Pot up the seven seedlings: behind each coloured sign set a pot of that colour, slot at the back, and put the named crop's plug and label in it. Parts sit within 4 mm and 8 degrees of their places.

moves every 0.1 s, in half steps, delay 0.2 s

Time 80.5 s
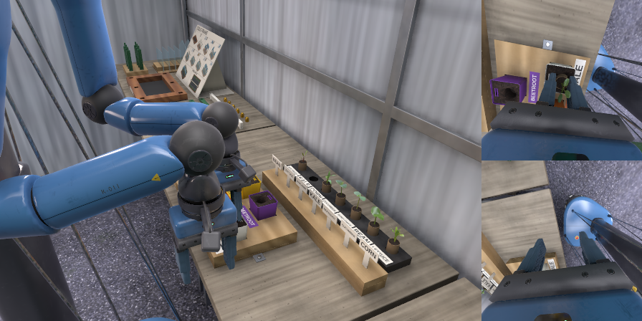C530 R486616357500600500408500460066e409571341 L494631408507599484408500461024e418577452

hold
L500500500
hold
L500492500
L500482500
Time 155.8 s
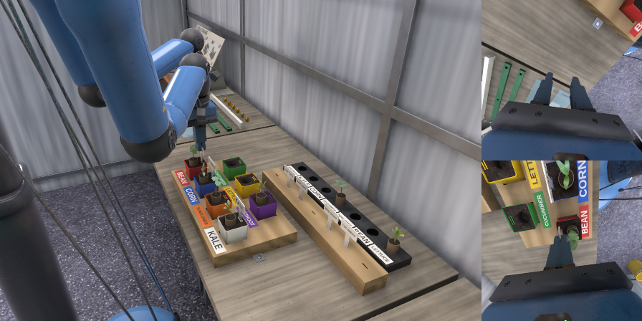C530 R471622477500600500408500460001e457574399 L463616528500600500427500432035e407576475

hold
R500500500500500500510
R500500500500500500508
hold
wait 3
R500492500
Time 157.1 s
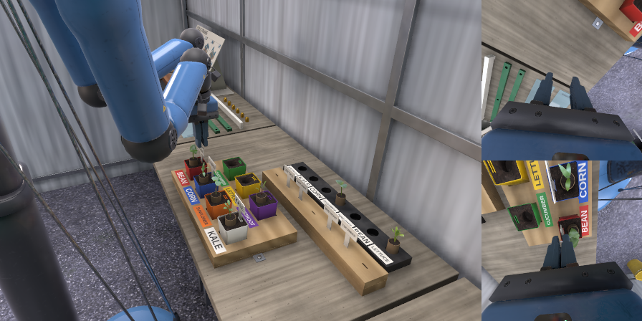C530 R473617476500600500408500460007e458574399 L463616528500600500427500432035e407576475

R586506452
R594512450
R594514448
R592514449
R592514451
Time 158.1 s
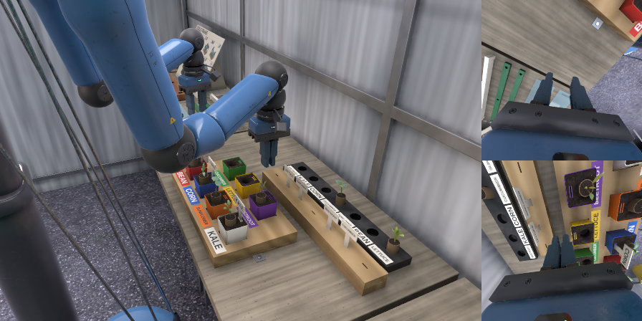C530 R523622450499600500408499460007e470574391 L463616528500600500427500432035e407576475

R566508465
R543506476
R525502488
hold
hold
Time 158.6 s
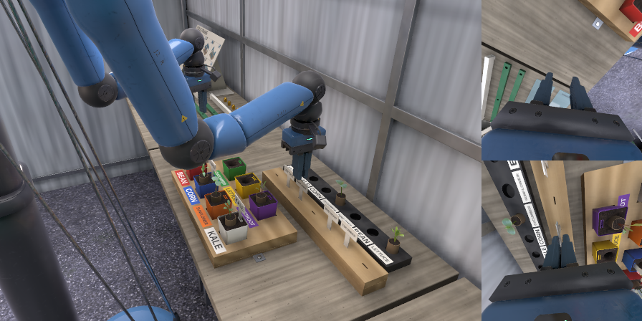C530 R538624442500600500408500460007e476572392 L464616528500600500427500432035e407576475

hold
hold
R500512500502500500506
R500526500
R500532500
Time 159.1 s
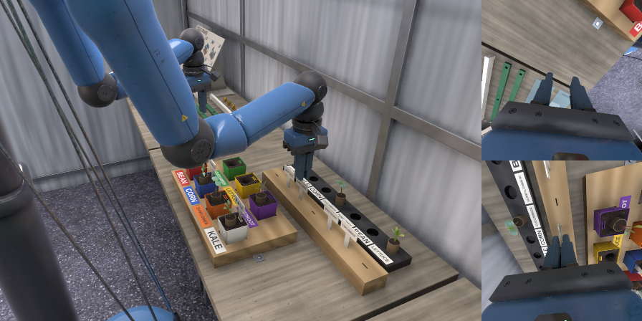C530 R539625442500600500408500460007e476572392 L463616528500600500427500432035e407576475

R500528500
R500516500
hold
hold
hold
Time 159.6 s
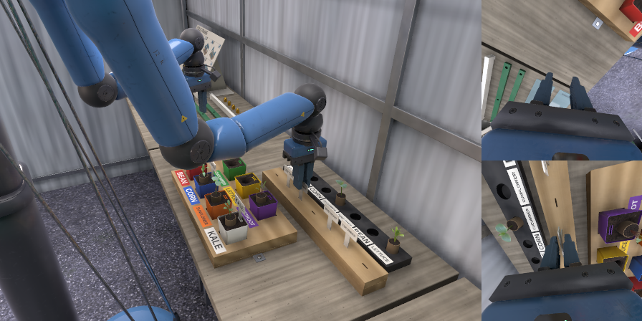C530 R539631442500600501408500460013e476572391 L463616528500600500427500432035e407576475

hold
R500500500500500500496
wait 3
R500498500500500500497
hold
R500500500500500500497
hold
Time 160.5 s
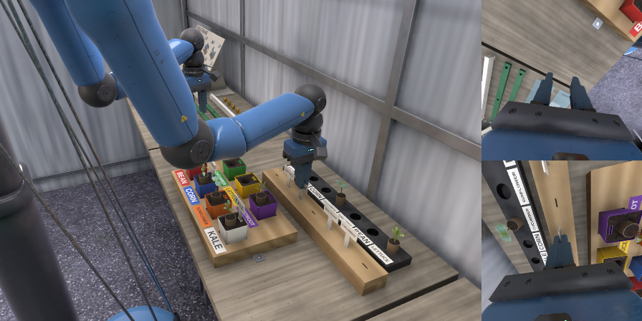C530 R539631442500600501408500460002e476572392 L463616528500600500427500432035e407576475

R500500500
hold
R500488500
R500466500
R500462500
R500480500
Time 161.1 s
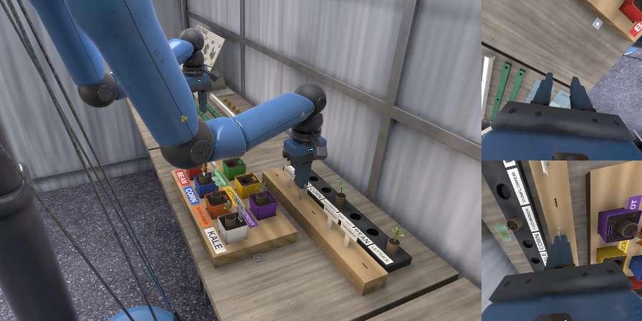C530 R539629442500600501408500460001e476572392 L463616528500600500427500432035e407576475

hold
hold
R498488500
R494474501
R478458503
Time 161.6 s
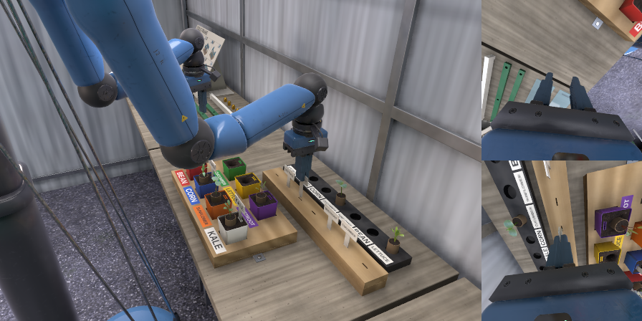C530 R539625442500600501408500460001e476572392 L463616528500600500427500432035e407576475

R458450504
R430462508
R408480509
R397492500
R396498492
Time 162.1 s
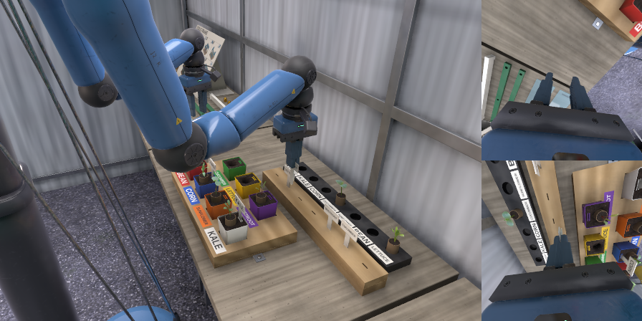C530 R527614443500600501408501460001e468575388 L464616528500600500427500432035e407576475

R398500478
R403502467
R412504464500502502500
R424506464
R448510475
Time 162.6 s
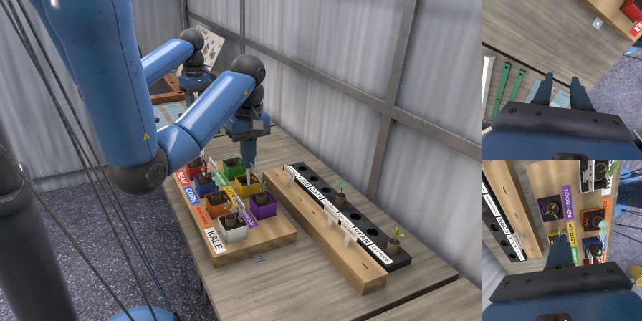C530 R499614438501600501408501460001e453577373 L463616528500600500427500432035e407576475

R474514487
R491510495
R498504498
hold
hold
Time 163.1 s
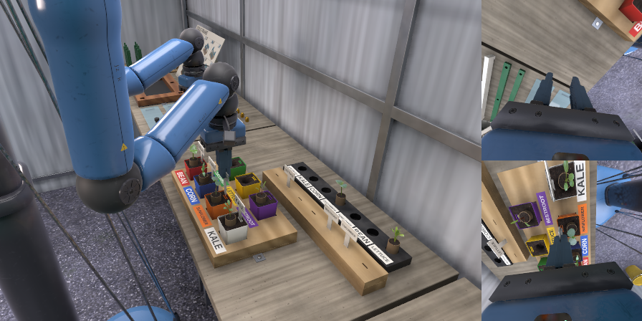C530 R490616433500600501408500461001e449577366 L463616528500600500427500432035e407576475

hold
R500502500
R500508500
R500510500
R500512500
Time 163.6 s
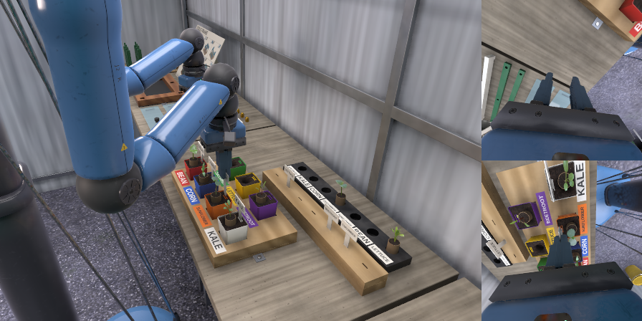C530 R490617433500600501408500461001e449577366 L463616528500600500427500432035e407576475

R498510500
R498510500
R500510500
R500510500
R500510500
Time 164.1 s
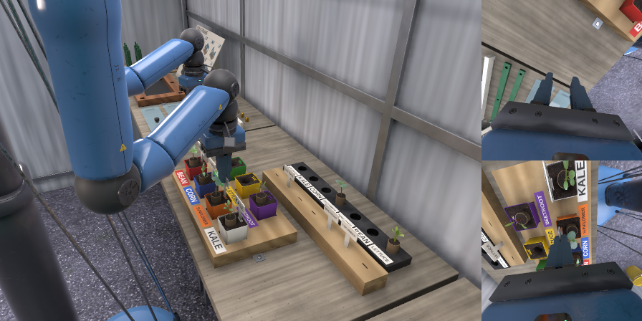C530 R490620433500600501408500461001e448577366 L463616528500600500427500432035e407576475

R500510500
R500508500
hold
hold
R500500500500500500510
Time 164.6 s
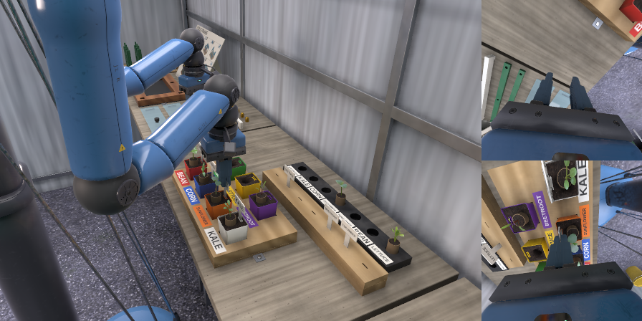C530 R490622433500600501408500461001e448577365 L463616528500600500427500432035e407576475

R500500500500500500508
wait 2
R500498500
R500486498
R502474498
R517464494
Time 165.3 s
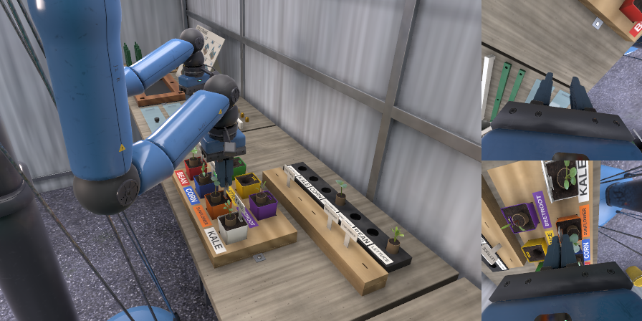C530 R490622433500600501408500461007e448577365 L463616528500600500427500432035e407576475

R537460487
R563474477498500500500
R588496467
R600510462
R602516462
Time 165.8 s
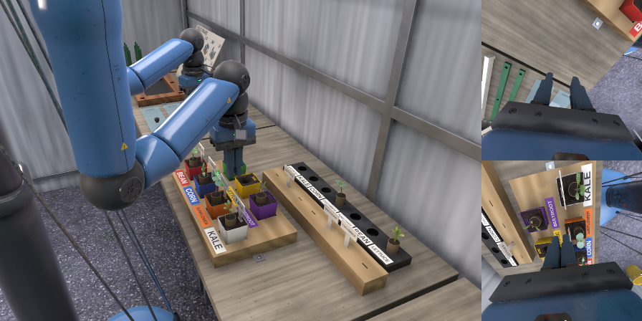C530 R500614429500600500408500461007e451577371 L463616528500600500427500432035e407576475

R602516462
R600516462
R600516462
R602518462
R602518462
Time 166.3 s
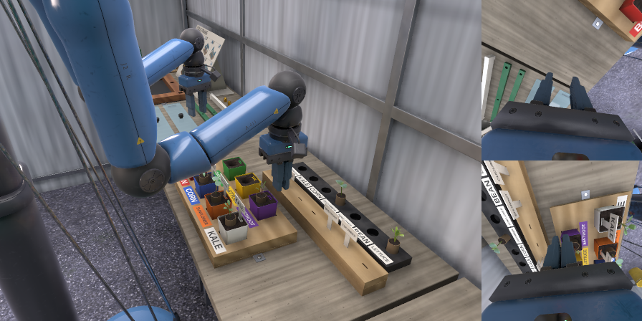C530 R528618419499600500408499461007e463576379 L463616528500600500427500432035e407576475

R602516464
R602516464
R602516462
R602516462
R600516464
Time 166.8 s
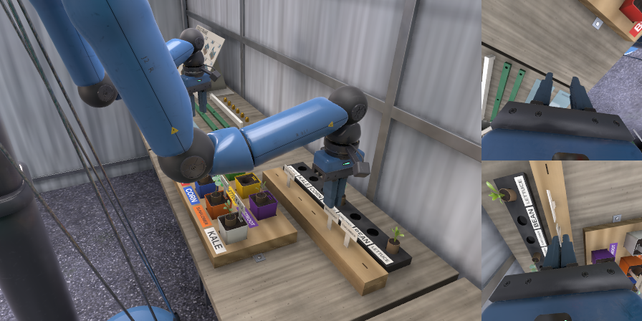C530 R556623409499600500408499461007e484571383 L464616528500600500427500432035e407576475

R594516467
R583514470
R560510480
R537504487
R517502494
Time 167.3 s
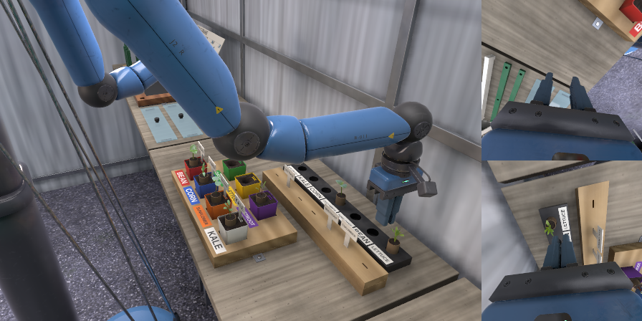C530 R581627400499600500408499461007e505560384 L464616528500600500427500432035e407576475

hold
hold
hold
R500500502500500500528
hold
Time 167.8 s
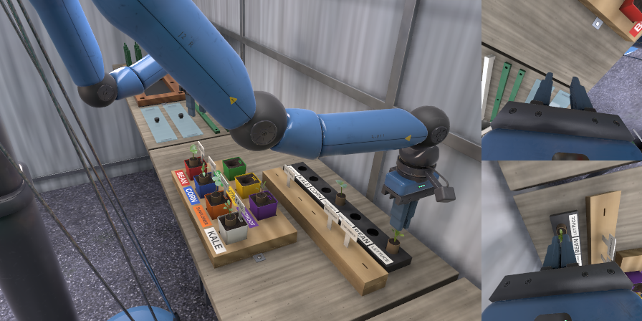C530 R585628399500600500408500461007e507559384 L463616528500600500427500432035e407576475

R500498500
hold
hold
hold
R500502500
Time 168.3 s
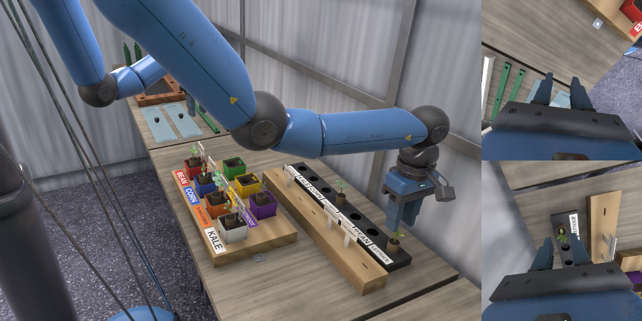C530 R585628399500600500408500461035e507559384 L463616528500600500427500432035e407576475

R500514500
R500528502
R500546502500498500500
R500558502
R498552500
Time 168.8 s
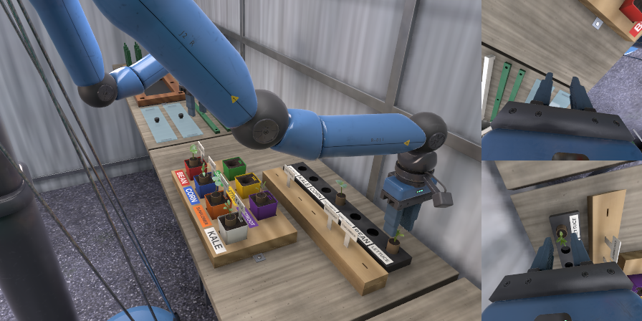C530 R585634399500600500408500460035e509558384 L463616528500600500427500432035e407576475

R500534500
R500516500
hold
hold
hold
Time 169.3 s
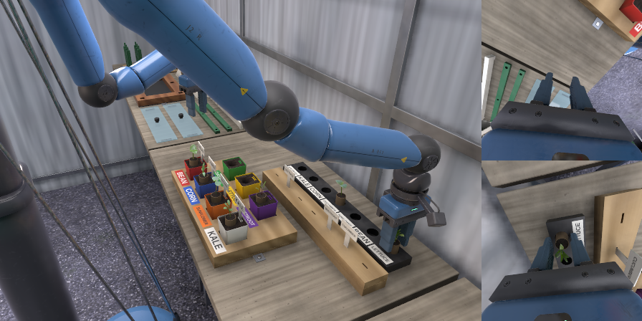C530 R585642399500600500408500460035e512555385 L464616528500600500427500432035e407576475

hold
R500500500500500500497
hold
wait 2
R500498500500500500497
hold
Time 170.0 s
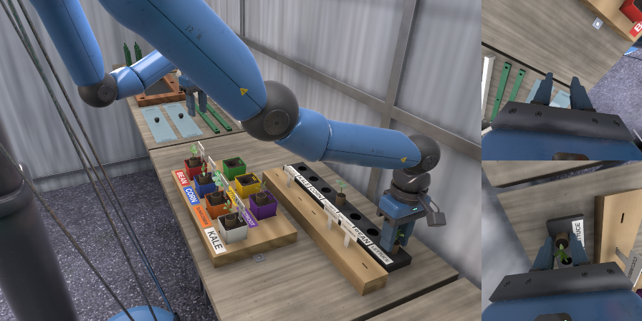C530 R585642399500600500408500460032e512555385 L464616528500600500427500432035e407576475

R500500500500500500497
hold
R500500498500500500497
hold
R498498500500500498497
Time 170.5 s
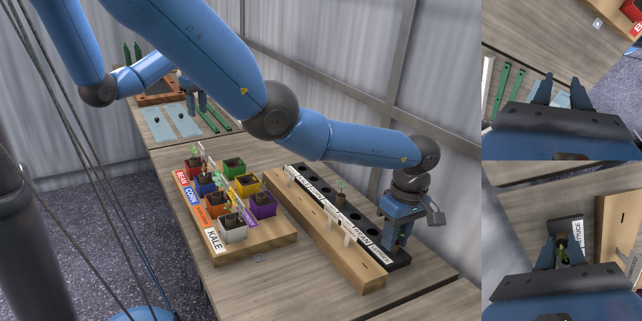C530 R585642399500600500408500460025e512555385 L464616528500600500427500432035e407576475

hold
R500488500500500500500
R500468500
R498464500
R498480500
